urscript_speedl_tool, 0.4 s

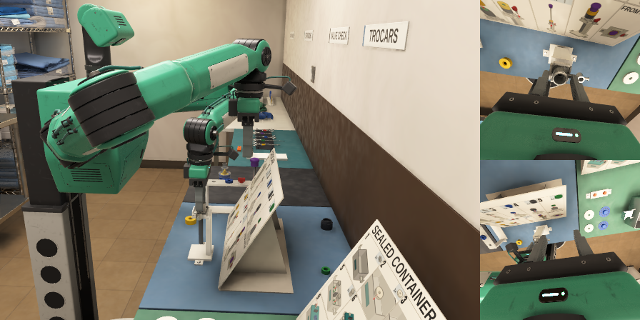R 23 250 863, 0 100 0, -3 0 -100, 55. L -102 456 1006, 0 100 0, -3 0 -100, 44. Base. Camera 623, 1 31 95, 100 -2 0

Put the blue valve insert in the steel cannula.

speedl(in_tool([0.000, 0.000, 0.000, 0.00, 0.00, 0.00]), a=5) # right
rq_move(127) # right
speedl(in_tool([0.002, -0.014, -0.071, 0.00, 0.00, 0.04]), a=5) # left
rq_move(152) # left
set_base([0.000, 0.000, 0.000])
